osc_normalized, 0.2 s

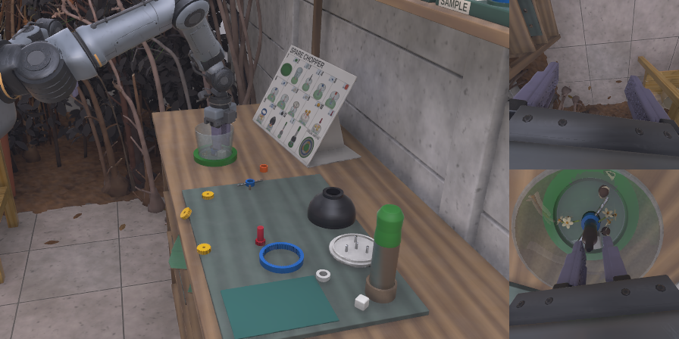R 450 -572 55, 0 0 -100, 80 -61 0, 26. L 666 -11 140, 0 0 -100, 0 100 0, 94. Base. Camera -1049 -714 716, 89 2 -45, 3 -100 0

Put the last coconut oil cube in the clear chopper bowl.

[0.002, -0.001, 0.181, 0.000, 0.000, 0.000, 0.44, 0.000, 0.000, 0.000, 0.000, 0.000, 0.000, -1.00, 0.000, 0.000, 0.000]
